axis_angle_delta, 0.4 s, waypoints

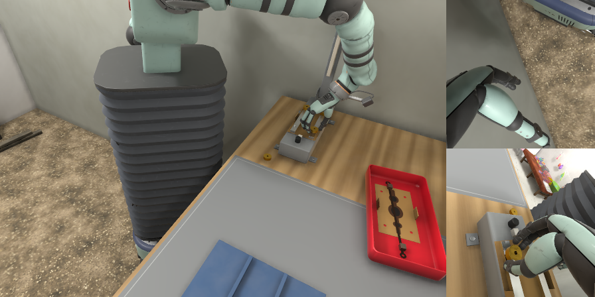R 421 -228 842, 0 0 -100, -100 -2 0, 27, tips 13 19 105, 20 59 105, 6 60 105. L -102 383 500, -68 30 -67, -70 0 71, 81, tips 13 10 103, 18 -89 104, 3 -89 105. Base. Camera -2 -906 1366, 15 75 -64, 98 -17 3

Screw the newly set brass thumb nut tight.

right position: 0.0 -0.1 0.0; rotation: -0.06 0.05 -1.00 1.1; gripper: 1.7; thumb: 0.0 0.6 0.0; index: 0.0 -0.5 0.0; middle: 0.0 -0.5 0.0
left position: 0.0 0.0 0.0
base: 0.0 0.0 0.0
